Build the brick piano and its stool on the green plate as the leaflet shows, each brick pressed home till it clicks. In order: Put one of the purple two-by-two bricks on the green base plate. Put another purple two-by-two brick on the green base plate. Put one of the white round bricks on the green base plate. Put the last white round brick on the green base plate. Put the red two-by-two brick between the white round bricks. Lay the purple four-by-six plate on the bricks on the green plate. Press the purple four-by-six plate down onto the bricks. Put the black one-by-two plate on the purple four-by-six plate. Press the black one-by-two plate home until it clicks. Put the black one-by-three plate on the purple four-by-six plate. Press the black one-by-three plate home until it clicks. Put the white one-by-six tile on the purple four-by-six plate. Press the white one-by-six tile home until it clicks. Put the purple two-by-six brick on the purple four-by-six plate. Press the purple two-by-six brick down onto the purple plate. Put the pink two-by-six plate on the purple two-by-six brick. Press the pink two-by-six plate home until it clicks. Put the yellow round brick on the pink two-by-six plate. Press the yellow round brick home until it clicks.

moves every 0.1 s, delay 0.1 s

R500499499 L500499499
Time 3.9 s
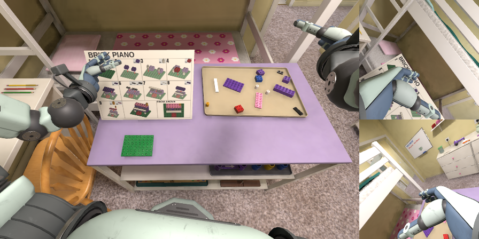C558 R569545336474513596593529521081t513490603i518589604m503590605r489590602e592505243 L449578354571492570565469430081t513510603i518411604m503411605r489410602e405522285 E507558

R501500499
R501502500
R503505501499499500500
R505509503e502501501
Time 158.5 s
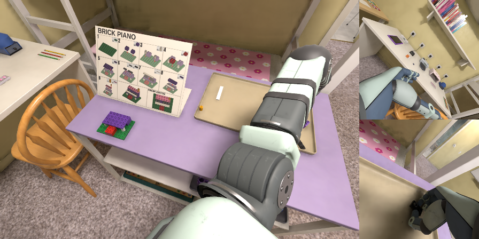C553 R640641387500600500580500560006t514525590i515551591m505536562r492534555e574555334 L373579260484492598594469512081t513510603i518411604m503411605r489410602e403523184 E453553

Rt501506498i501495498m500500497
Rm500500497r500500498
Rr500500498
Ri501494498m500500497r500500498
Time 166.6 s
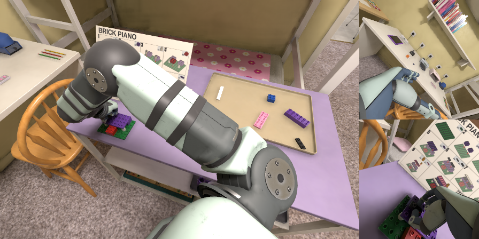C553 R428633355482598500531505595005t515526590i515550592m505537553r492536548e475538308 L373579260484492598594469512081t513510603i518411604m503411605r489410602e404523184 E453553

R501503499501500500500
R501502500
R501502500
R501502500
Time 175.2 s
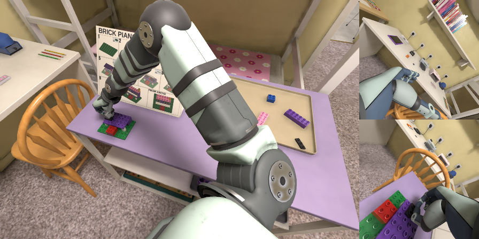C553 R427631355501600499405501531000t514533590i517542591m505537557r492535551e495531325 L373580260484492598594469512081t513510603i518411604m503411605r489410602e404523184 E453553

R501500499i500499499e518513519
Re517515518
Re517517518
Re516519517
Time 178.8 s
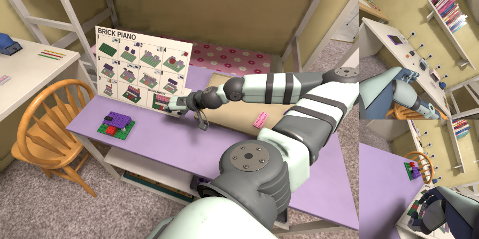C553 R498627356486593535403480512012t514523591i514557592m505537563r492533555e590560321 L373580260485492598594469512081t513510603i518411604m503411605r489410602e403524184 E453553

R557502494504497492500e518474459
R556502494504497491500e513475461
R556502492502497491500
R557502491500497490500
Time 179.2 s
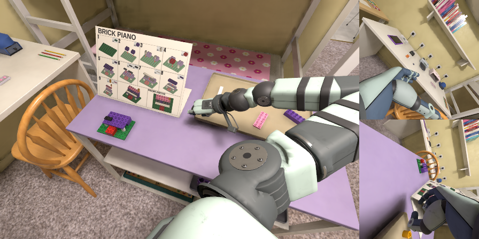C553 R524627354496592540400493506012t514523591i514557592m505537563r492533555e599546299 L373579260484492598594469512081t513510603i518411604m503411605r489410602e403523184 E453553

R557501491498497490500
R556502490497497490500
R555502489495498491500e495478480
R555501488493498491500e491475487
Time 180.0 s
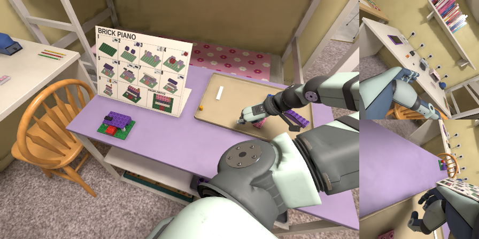C553 R572629345514596526401516496012t514523591i514557592m505537563r492533555e595530285 L373579260484492598594469512081t513510603i518411604m503411605r489410602e403523184 E453553

R556501485490497500500e496497511
R556502485490497502500
R555502485490497504500
R556502485490497505500e498509527
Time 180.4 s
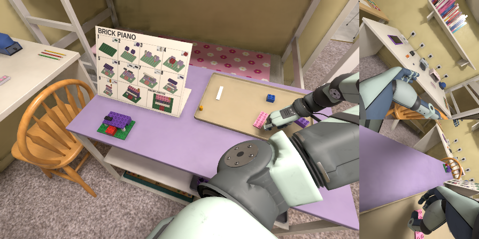C553 R595630338511599512401512490012t514523591i514557592m505537563r492533555e594531290 L373579260484492598594469512081t513510603i518411604m503411605r489410602e403523184 E453553

R553502485491498506500e500515528
R548503486493498507500e505524522
R536506489495498506500
R524511492497499503500
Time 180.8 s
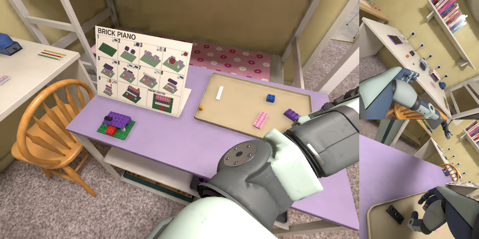C553 R615631332501600501401501485012t514523591i514557592m505537563r492533555e596539300 L373579260485492598594469512081t513510603i518411604m503411605r489410602e403523184 E453553

R512512496499500501500
R504508498
R501504499
hold
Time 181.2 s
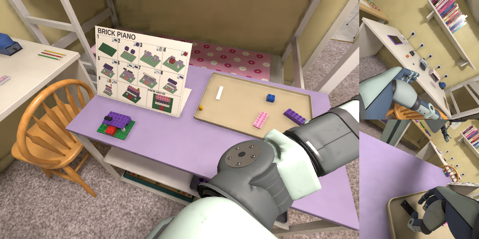C553 R618635331500600500401500485012t514523591i514557592m505537563r492533555e597544301 L373579260485492598594469512081t513510603i518411604m503411605r489410602e403523184 E453553

R500500499
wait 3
R499499499
R498499498
hold
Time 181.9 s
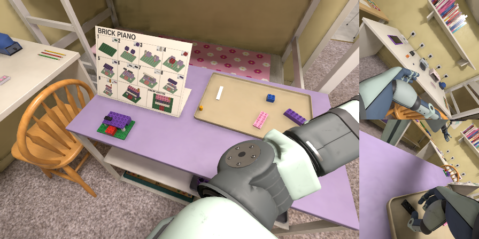C553 R618635331500600500401500485012t514523591i514557592m505537563r492533555e597544301 L373579260484492598594469512081t513510603i518411604m503411605r489410602e403523184 E453553

hold
hold
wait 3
R499508498
R499516497
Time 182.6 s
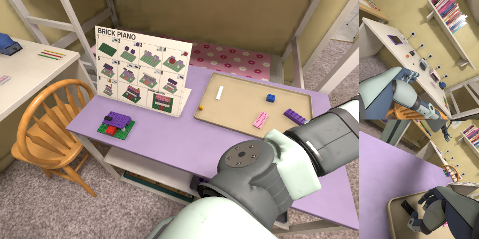C553 R618635331500600500401500485012t514523591i514557592m505537563r492533555e597544301 L373579260484492598594469512081t513510603i518411604m503411605r489410602e403523184 E453553

R499516498
R500510499
R500505499
R500502499
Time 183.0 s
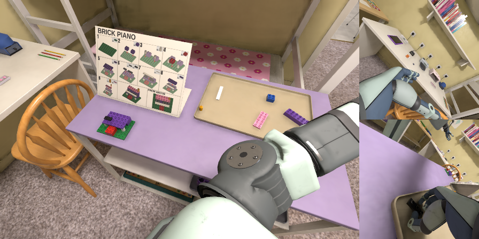C553 R617642331500600500401500485012t514523591i514557592m505537563r492533555e598548301 L373579260484492598594469512081t513510603i518411604m503411605r489410602e403523184 E453553

R500500499
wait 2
Rt501503500i501496500
Rt501504500i501495500
Ri501495500
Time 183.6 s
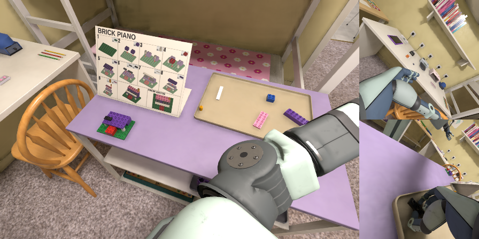C553 R617642331500600500401500485009t514524591i515555592m505537563r492533555e598548302 L373579260484492598594469512081t513510603i518411604m503411605r489410602e403523184 E453553

Rt500503500i500495500
Ri500495500
Rt500498499i500499499
Rt500501498i501497498m500500499r500500499
R500500499t500502498m500500497r500500498
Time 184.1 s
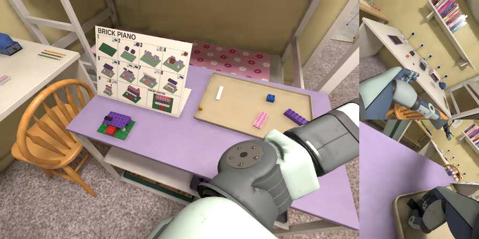C553 R617642331500600500401500485006t515525591i515550592m506537563r492533555e598548302 L373579260484492598594469512081t513510603i518411604m503411605r489410602e403523184 E453553

Rt500504498i500496498
Ri500496499m500500497r500500497
Rt501505499m500500497
Rt501505498i501495498r500500498
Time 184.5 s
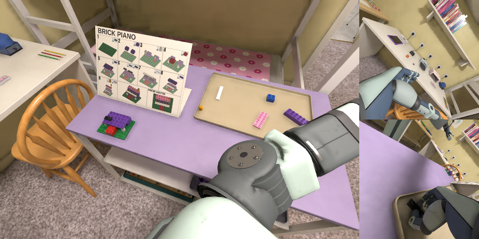C553 R617642331500600500401500485005t514526590i515550592m506537559r492534552e598548302 L373579260484492598594469512081t513510603i518411604m503411605r489410602e403523184 E453553

Rt501507498i501494498m500500497r500500498
R500498499
R500496499i501493497m500500497r500500498
R500489499
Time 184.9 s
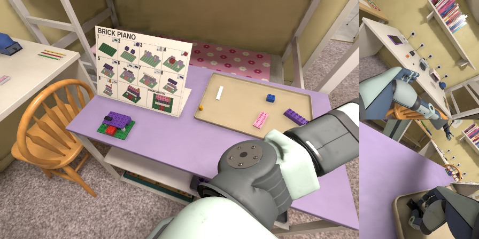C553 R617641331500600500401500485005t515526591i515550592m506537555r492534550e598548301 L373579260484492598594469512081t513510603i518411604m503411605r489410602e403523184 E453553

R499481499
R496470500501501498500m500501498r500501499
R491459501502502497500
R478459503503502497500
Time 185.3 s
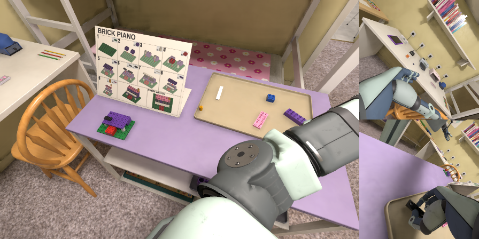C553 R616629331503600501401503487005t515526591i515549592m506537553r492534548e595537298 L373579260484492598594469512081t513510603i518411604m503411605r489410602e403523184 E453553

R461473508503502497500r500501499
R449487512503503498500
R445496513503504499500
R445498512504504499500
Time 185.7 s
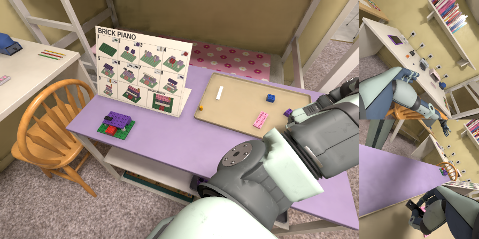C553 R597622336506600506401507491005t515526591i515549592m506538553r492535548e589525294 L373579260484492598594469513081t513510603i518411604m503411605r489410602e403523184 E453553

R444499512504504500500
R444499512504504501500
R445499512504504501500e495494499
R445499511504504502500e499498498
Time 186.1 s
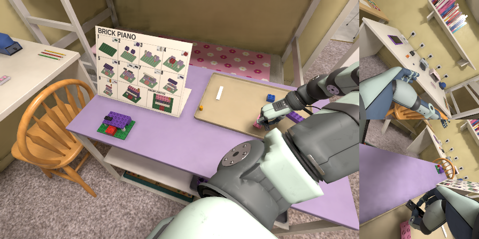C553 R576622341507599510400507497005t515526591i515549592m506538553r492535548e587521292 L373579260484492598594469513081t513510603i518411604m503411605r489410602e403523184 E453553

R444499510504504503500e503503499
R445499509503505503500
R445499509503505503500
R445500509502504504500
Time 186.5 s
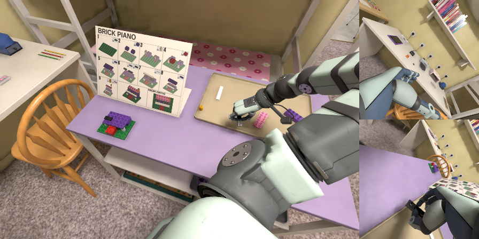C553 R549622346504599515400504505005t515526591i515549592m506538553r492535548e587522294 L373579260484492598594469512081t513510603i518411604m503411605r489410602e403523184 E453553

R445500508502504504500
R444499507501505504500
R444499506500505505500
R444499505500505505500
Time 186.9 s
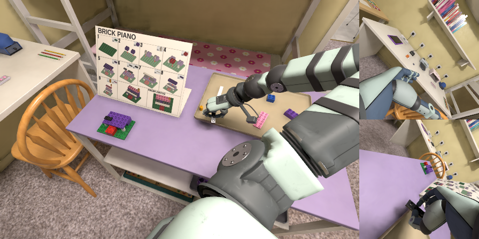C553 R525622349499599515401498512005t515526591i515549592m506538553r492535548e587527303 L373579260484492598594469512081t513510603i518411604m503411605r489410602e403523184 E453553

R444499504499507504500e492518534
R447499503499510504500e489519535
R452499501498514504500e490524533
R458499500498518504500e495535531
